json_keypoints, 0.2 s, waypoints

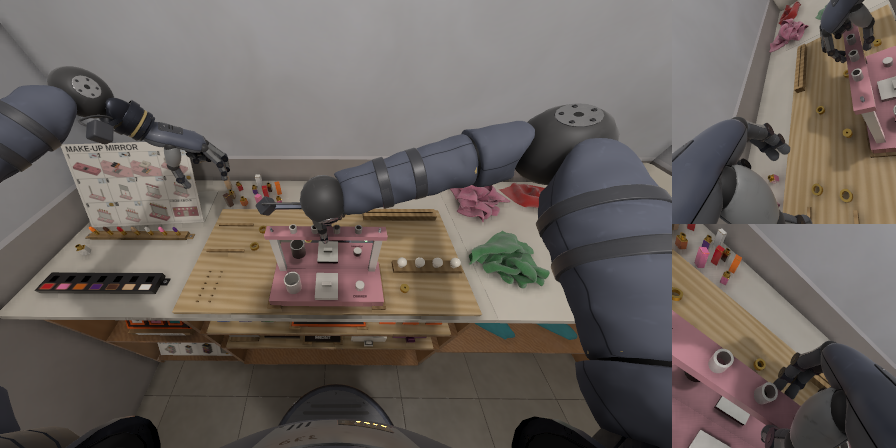R 494 28 1027, 0 -4 -100, 100 2 0, 34, tips 15 20 125, 24 70 125, 6 69 125, -11 43 55, -22 42 51. L 566 313 1131, 0 0 -100, -46 89 0, 67, tips 15 -7 125, 24 -88 126, 6 -90 126, -10 -40 66, -21 -39 59. Base. Head 0 48. Camera 129 1 1455, 67 0 -74, 0 -100 0
{"right": {"points": [493.7, 33.4, 1147.0, 466.3, 27.7, 1027.2, 520.8, 28.7, 1027.1], "thumb": [15.3, 19.8, 124.6], "index": [23.7, 69.5, 125.3], "middle": [5.6, 69.0, 125.2], "ring": [-10.5, 43.3, 55.4], "little": [-22.1, 41.9, 50.9]}, "left": {"points": [566.0, 312.9, 1251.1, 546.1, 351.7, 1131.2, 586.3, 274.6, 1131.1], "thumb": [15.0, -6.9, 124.8], "index": [23.6, -88.0, 125.8], "middle": [6.4, -89.6, 125.5], "ring": [-10.1, -40.1, 65.9], "little": [-21.1, -39.3, 59.4]}, "base": [0.0, 0.0, 0.000], "head": [0.001, 0.837]}

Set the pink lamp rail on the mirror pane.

{"right": {"points": [493.6, 23.4, 1177.0, 460.5, 17.6, 1057.2, 526.6, 18.8, 1057.1], "thumb": [15.3, 15.7, 124.1], "index": [23.7, 76.1, 125.2], "middle": [5.6, 76.6, 125.2], "ring": [-10.0, 40.8, 58.4], "little": [-22.1, 41.4, 52.9]}, "left": {"points": [566.0, 273.0, 1201.1, 557.0, 305.1, 1081.2, 575.5, 241.2, 1081.1], "thumb": [15.0, -18.0, 124.8], "index": [23.6, -77.6, 125.8], "middle": [6.3, -77.6, 125.5], "ring": [-10.2, -41.0, 64.7], "little": [-21.1, -39.4, 58.9]}, "base": [0.3, 0.0, 0.001]}
